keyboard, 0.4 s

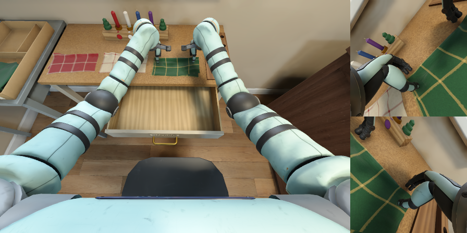R 90 475 524, 1 100 -5, -7 5 100, 37, tips 13 14 104, 18 64 105, 3 64 106. L -86 476 520, 0 100 -4, -3 -4 -100, 35, tips 12 -15 105, 18 -63 106, 3 -63 105. Base. Head 0 55. Camera 1258, 0 93 37, 100 0 0

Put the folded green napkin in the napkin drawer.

R> f9 L> f9 s1
